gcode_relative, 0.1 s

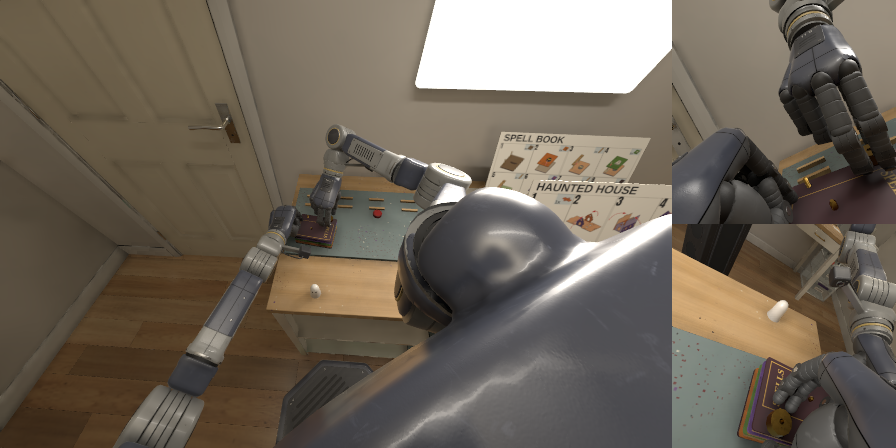R 452 -345 71, 0 0 -100, -41 91 0, 34, tips 15 22 124, 24 72 125, 6 71 125, -10 40 66, -21 39 59. L 515 -271 60, 28 -58 -77, -60 52 -61, 0, tips 21 -44 80, 17 -48 124, 6 -43 75, -10 -40 66, -22 -39 60. Base. Head -41 52. Camera 90 -52 627, 46 -41 -79, -66 -75 0

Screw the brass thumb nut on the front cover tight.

T1 G91 G1 X0.1 Y0.2 Z-0.4 A0.1 B0.0 C0.1 S34.3
T2 G91 G1 X0.0 Y0.0 Z0.0 A0.0 B0.0 C0.0 S0.2
